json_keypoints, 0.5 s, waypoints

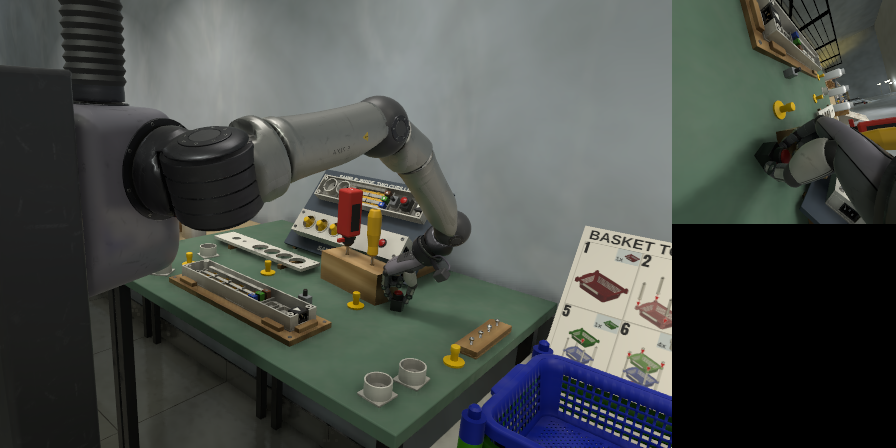R 562 -233 26, 25 3 -97, -12 99 0, 10, tips 13 24 104, 13 55 105, 6 37 56, -8 34 51. Base. Camera -360 -523 433, 87 42 -26, 45 -89 5
{"arm": {"points": [531.5, -236.3, 142.2, 563.8, -247.3, 26.2, 560.2, -217.8, 26.2], "thumb": [12.8, 23.5, 104.3], "index": [12.6, 54.9, 105.2], "middle": [5.6, 36.9, 56.3], "ring": [-8.1, 34.0, 50.6]}, "base": [0.0, 0.0, 0.000]}

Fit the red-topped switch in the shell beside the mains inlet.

{"arm": {"points": [532.4, -235.8, 232.8, 564.1, -242.0, 116.8, 561.7, -222.1, 116.8], "thumb": [13.8, 36.6, 100.7], "index": [14.5, 42.7, 101.6], "middle": [5.6, 37.4, 53.2], "ring": [-8.1, 34.5, 47.9]}}
